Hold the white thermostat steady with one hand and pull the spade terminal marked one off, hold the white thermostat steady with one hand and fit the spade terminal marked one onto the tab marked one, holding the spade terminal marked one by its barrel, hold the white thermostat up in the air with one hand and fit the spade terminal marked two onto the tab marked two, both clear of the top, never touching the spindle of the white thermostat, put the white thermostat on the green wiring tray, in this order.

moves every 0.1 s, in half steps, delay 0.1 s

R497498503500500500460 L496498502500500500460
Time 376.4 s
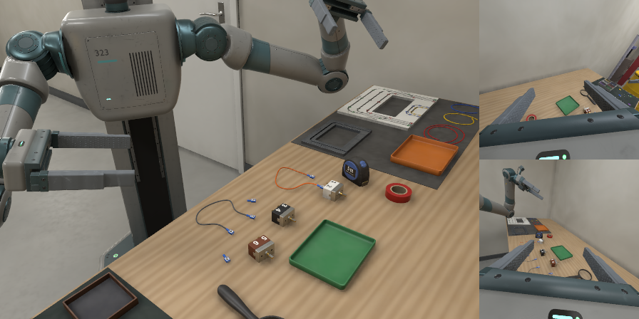C531 R452582392594521528530496405128e352626424 L564556473515535407409468473128e569609569

R511502515500502506460 L492514493507500504460
R532506533500504513460 L484538481521498510462
R558514558500508521500 L477564472534496516500
R580518579499512528500 L475582468541494520500
R592526592500516534500e546484489 L475590471544494519500
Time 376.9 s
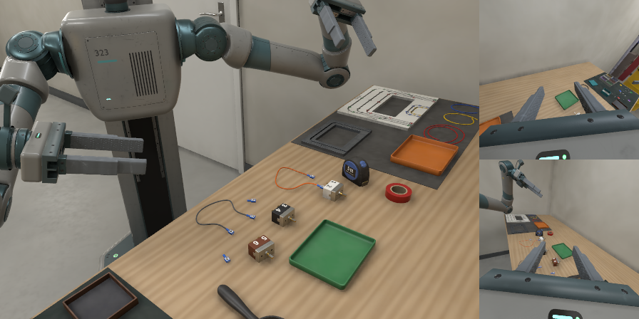C531 R457583398593528526527498404070e353625423 L562563470514546412412466468078e571605570

R598530598500518537500 L478594473546494521500
R601536597500518537500 L480596477546494521500
R599538596500518537500 L483598480546492521500
R598544595498518536500 L483598483545490518500
R595548595498518536500e605466498 L483598486547490516500
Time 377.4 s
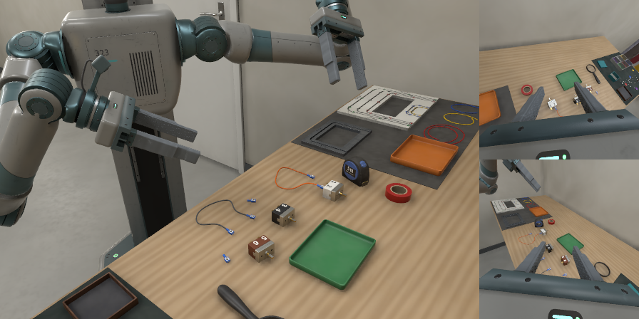C531 R478590417585551515515503401070e364621421 L558582464509572431419465453078e575591570

R594556594498520536500e613472507 L485598487547490516500
R592562592498520536500 L486598488547490516500
R589570587497522534500 L488600490545488515500
R586576584497522534500 L491600489545488515500
R578584578497522534500 L489600491545488512500e502378436
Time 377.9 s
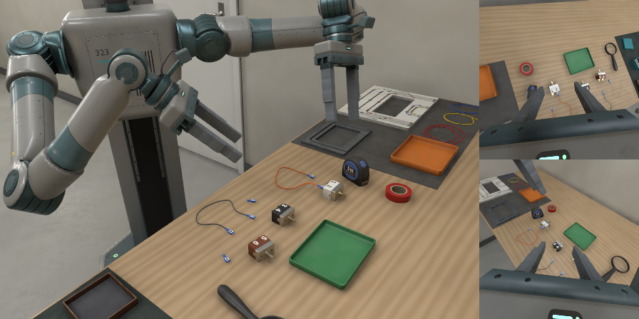C531 R497603435571570503500504400070e386614422 L556603461503591459426474438078e577571566

R572590573497522531500e599474529 L491598492545488512500e497380418
R560590562497518529500e577474524 L491600492546486511500e492388398
R546584550497514521500e557486523 L491600492546486511500
R529564533498510514500 L492596493542488510500
L491592495536490507500
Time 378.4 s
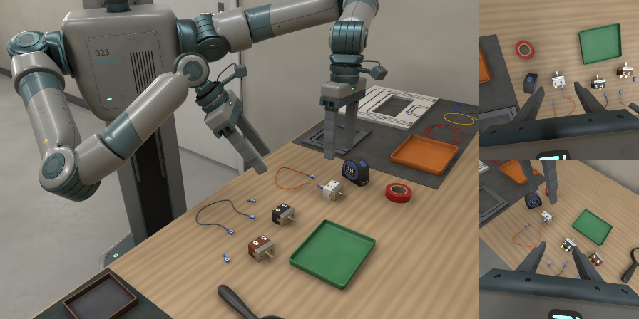C531 R510621448555583493487501401070e404610428 L555624459497600490434491425078e577547550

L494570498525492505500
R499502504 L494542500
hold
hold
L499498502
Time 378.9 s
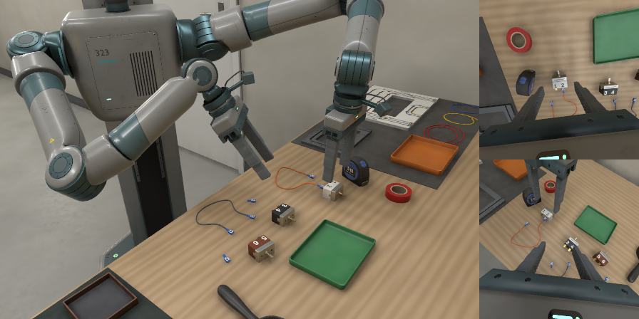C531 R512624449554584492485500401070e407610430 L554635459494600504438500422078e575540535

hold
hold
hold
R496496502 L496494502
hold
hold
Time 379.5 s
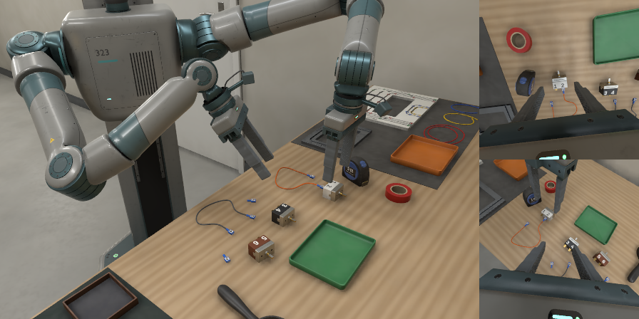C531 R511624449554584492485500401070e407610430 L554635458494600504438499422078e575540535

hold
L496500502
L496522502501502498500
L493548502501504498500
L493568502
L492570501e504526474
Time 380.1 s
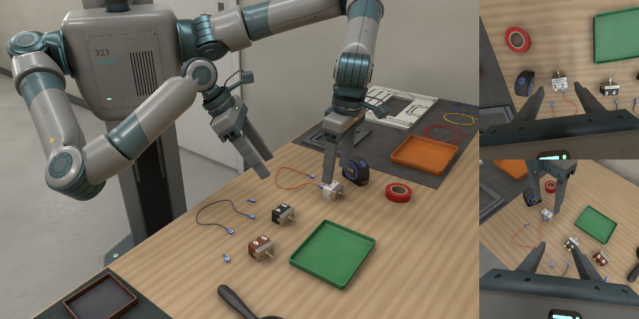C531 R511624450554584492485500401070e407610429 L554638459495600505437500422078e575541533

L493560502e503522479
L495546503e503520487
L496526505
L496512502
hold
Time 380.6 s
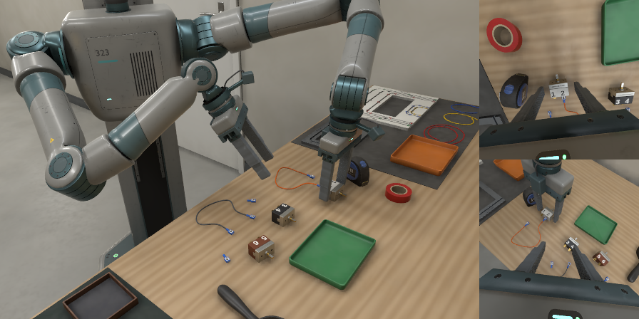C531 R511624449554584492485500401070e407610429 L553649459495600505436500423078e575544530

L497498500500500500480
hold
hold
L497498503
L497498503498500499491
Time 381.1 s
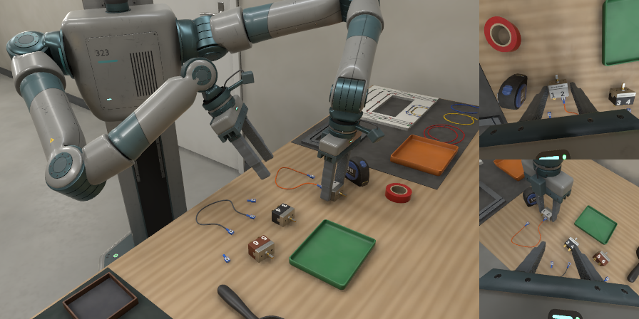C531 R511624449554584492485500401070e407610429 L553650459495600505436500423058e575544529

hold
hold
hold
hold
L499498502500502500460
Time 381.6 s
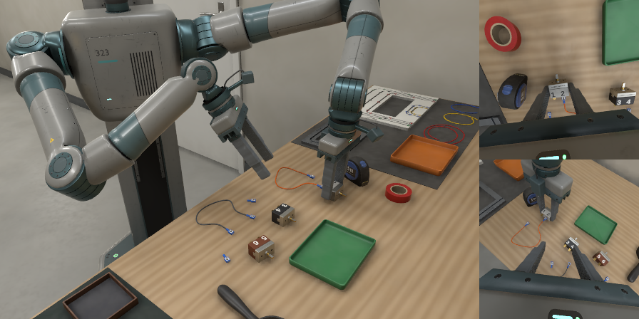C531 R511624449554584492485500401070e407610429 L553650459495600504436500423049e575545530

L499498502500500500460
L499496502500500500490
L497496500500500500490
L497496500500500500490
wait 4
R497498503498500499460 L497474503
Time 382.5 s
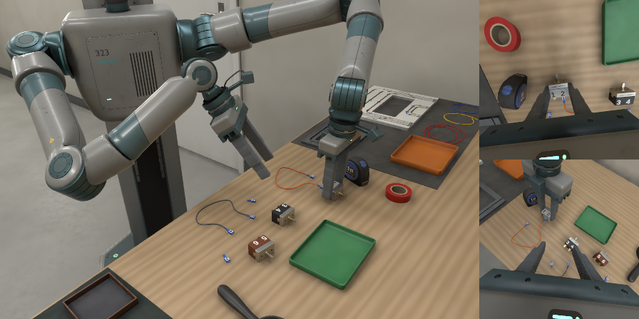C531 R511624449554584492485500401070e407610429 L553650459495600504436500423044e575544529

R497498503498500499460 L496448502500498500500
R497498503500500500461 L493414499500490500500
L488392495500480500500
L481380492500466500500e491460516
L472378487500458500500e486454507
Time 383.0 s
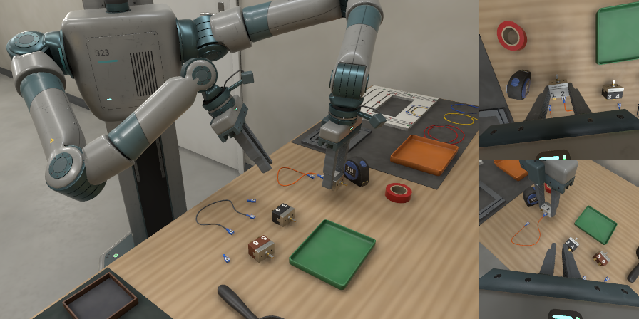C531 R511624450554584492485500401016e407610430 L552640458495600504440500420044e575541533

L457384479500452500500e481446492
R497494500 L444396473503450500500e474438475
R501476498e505468488 L429418466503452500500
R507454498e510438479 L423444460502456501500
R517432496498502499500e521422481 L426470463500468500500
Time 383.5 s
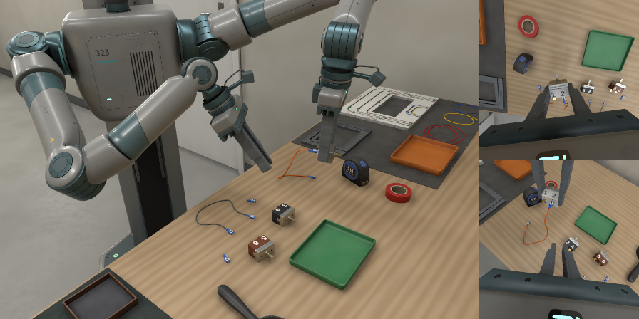C531 R511623450554584492485500401016e407610429 L544618454494600502467500405044e571530532

R525424498e527410484 L440488469499478502500
R537434497500502500500e528416489 L459496480
R543454492500502500500e530428496
R543484492
R536508494
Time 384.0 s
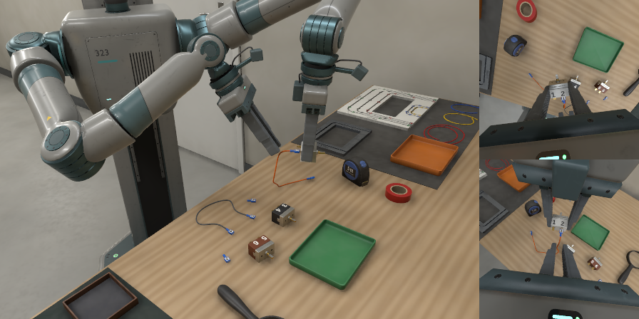C531 R517611448553584491484500401016e411593426 L533615448493600501483500402044e567523523

R525520495
R517522496
R508514499
hold
R500500503
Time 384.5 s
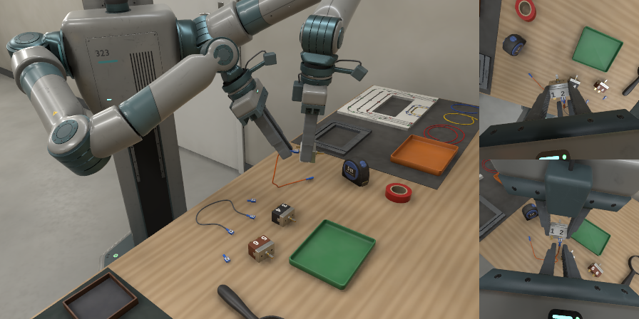C531 R523614447553584491484500401016e414592428 L533615447493600501483500402044e566523523

hold
hold
hold
R497496500500500500484
hold
hold
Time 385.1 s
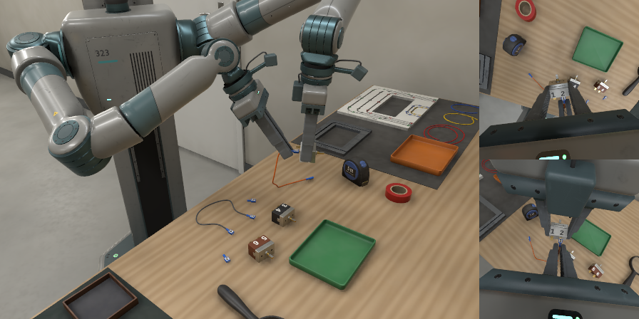C531 R523614447553584491484500401004e414593428 L533615447493600501483500402044e567523523

hold
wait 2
R493496502 L500498503500500497500
R492496503 L504498501
R489496504499500502500
R487498502500500503500 L508498499
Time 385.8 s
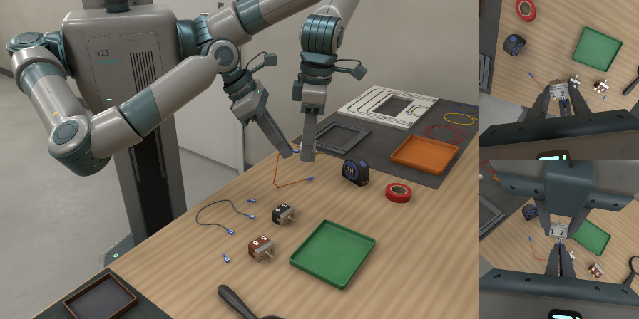C531 R523614447554584491484500401004e414593428 L533614448493600501483500402044e566523523

L508498499500498494500
R485498503 L511498499
hold
L513496498
R483498504500500506500
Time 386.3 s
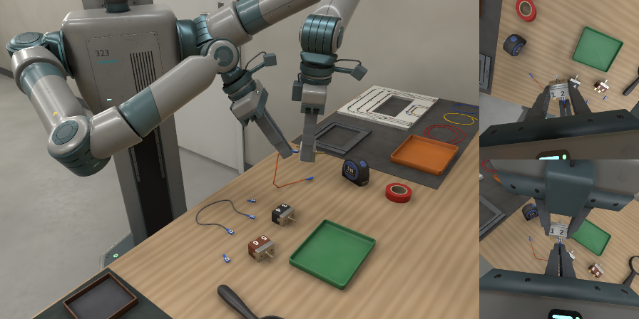C531 R523614447554584491484500401004e414593427 L533615448493600501483500402044e566523523

R483498504 L514498499
hold
hold
L500496500500500497500
hold
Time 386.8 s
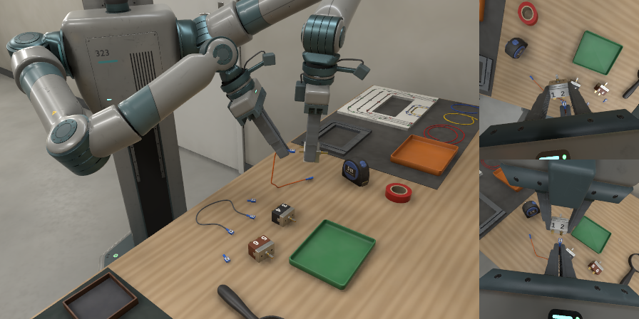C531 R521614448551585491484500401004e414592427 L535615447495600501483500401044e566523523

hold
hold
R498498514500500497500 L496498502500500503500
R498498524 L495498503500500506500
R500498534
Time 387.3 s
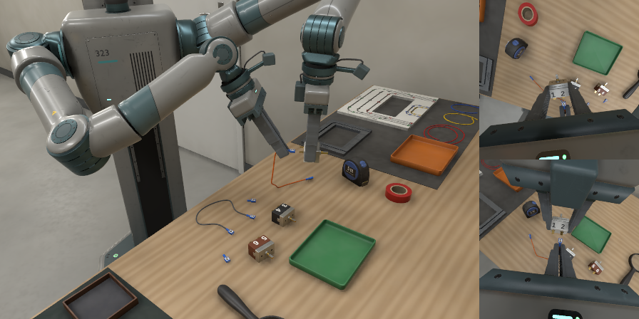C531 R521614448552585491484500401004e414592427 L535615447495600501483500401044e566523523

R503496534500498497500
R505496525
R507496514
hold
hold
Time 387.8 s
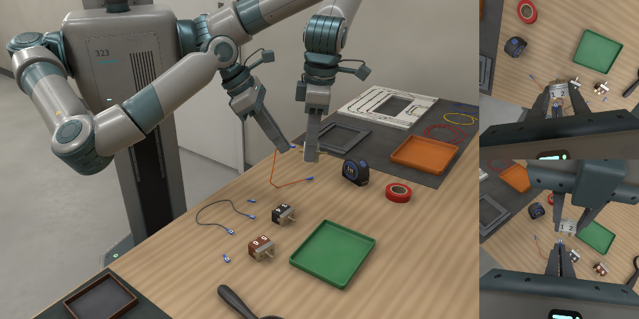C531 R522614453553584492484500401004e415593428 L535615447493600501483500401044e567523523

R499498502
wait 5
L497498503
hold
hold
R499498502
hold
R503498500
R506498500
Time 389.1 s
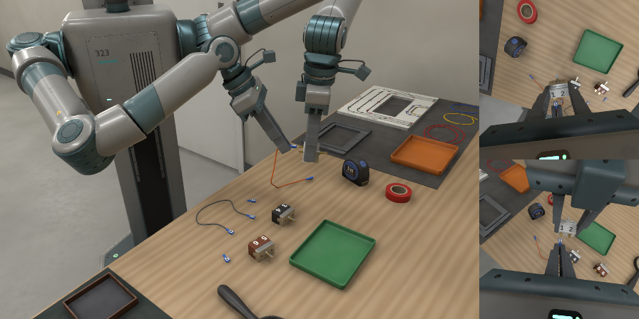C531 R523614453553584492484500401004e416593429 L535615447493600501483500401044e567523524

R507498501
R506498500 L496496502
R504498501500500497500
R504498501 L493496502
L493498502500500503500
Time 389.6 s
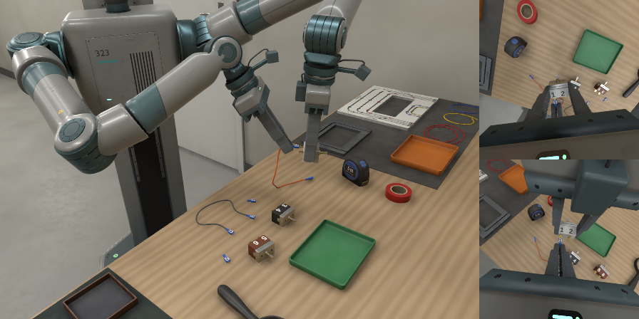C531 R524614453553584492485500401003e417592429 L535615447494600501483500401044e567523524

hold
L493498502500500503500
R502496501
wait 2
R504496501 L492498503
R508496499498500496500 L489498504
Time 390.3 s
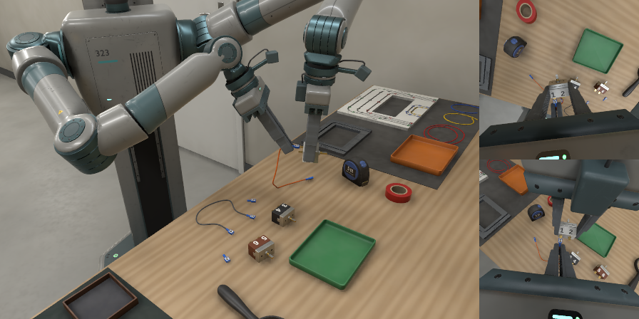C531 R524614453553584492485500401004e417592429 L535615447493600501483500402044e567524524

R511496499 L488498505500500503500
R513496500 L485498505
R513496500
hold
hold
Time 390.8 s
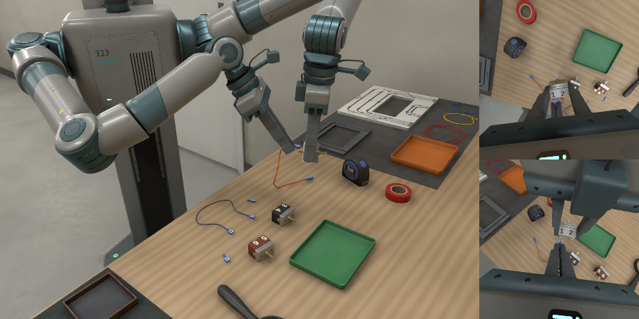C531 R525614453553584492485500401003e417592429 L535615447493600501482500402044e567523524

hold
R511496499
R514496499500500494500 L482498506
L482498506502498507500
R517496499498502493500 L479498506
hold
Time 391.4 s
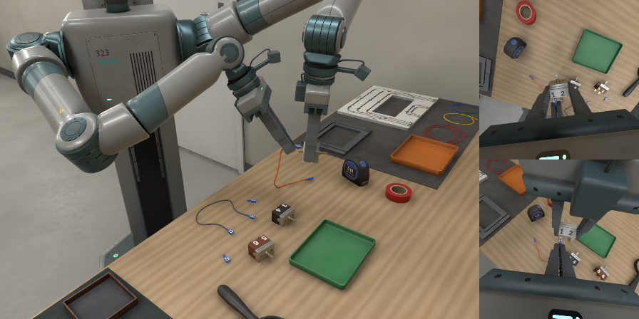C531 R525614453553584492485500401003e417592430 L535615447493600501482500402044e567523524

hold
R511496499500500494500
hold
hold
hold
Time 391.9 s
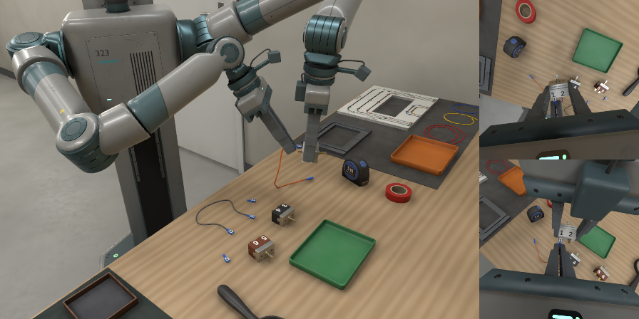C531 R526614452554584491484500401004e417592430 L535615447493600501482500402044e567523523

R510496501500500497500 L488498505500498503500
R507498501 L493498505
R503498503500500500500 L497498503500498500500
R499498502500500500500 L500498503
R496498502 L502498501500498497500
R493498502
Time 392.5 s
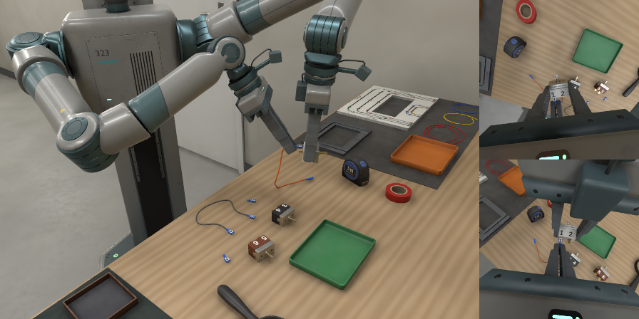C531 R526614453553584492484500401004e418592430 L535615447493600501482500402044e567523524

L502496501
hold
hold
R496498502 L500498503
R499498502500500500510 L499498502500500500500
R499498502500500500509
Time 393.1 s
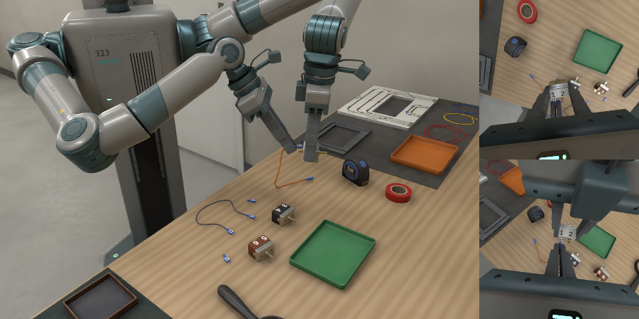C531 R526614453554584492484500401004e417592430 L535615447493600501483500401044e566523524

hold
L496496502
R496496502
R489486504
R479474503
R464462498
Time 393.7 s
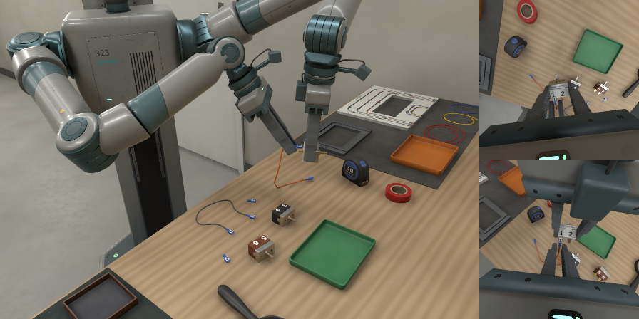C531 R526614453554584492484500401013e417592430 L535615447493600501483500401044e566523524

R451458490500502500500
R435478471500514503500e466500478
R427504450502526504500
R424530438502538507500
R427544429502544507500
